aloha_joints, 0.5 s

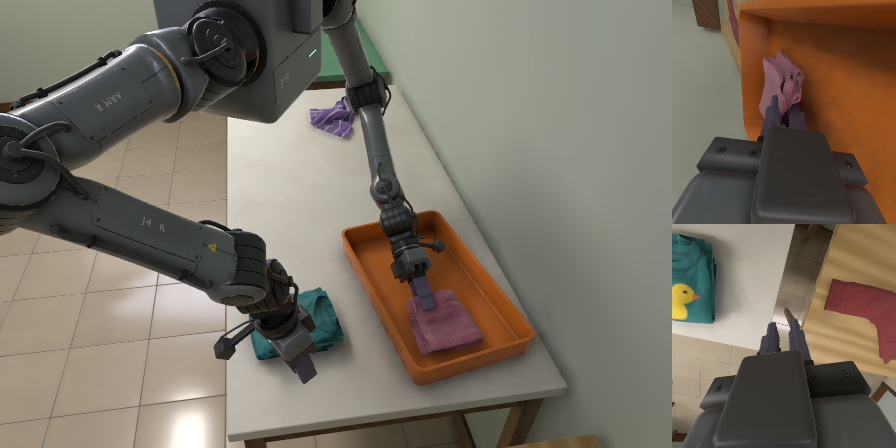R joints 36 100 -87 135 -29 -24 53, 235 -383 192, 22 12 -97, 81 -58 11, 18. L joints 11 27 -71 85 7 -7 -64, 386 -39 41, 53 -69 -49, -30 39 -87, 13. Torso joints 567. Base. Camera 459 -872 933, -25 73 -63, 94 33 0
[0.201, 0.473, -1.240, 1.482, 0.114, -0.120, -1.122, 0.14, 0.631, 1.749, -1.510, 2.363, -0.504, -0.419, 0.920, 0.19, 0.567, 0.000, 0.000, 0.000]

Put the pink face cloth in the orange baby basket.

[0.231, 0.414, -1.238, 1.418, 0.098, -0.120, -1.120, 0.10, 0.631, 1.749, -1.510, 2.363, -0.504, -0.418, 0.920, 0.19, 0.567, 0.000, 0.000, 0.000]
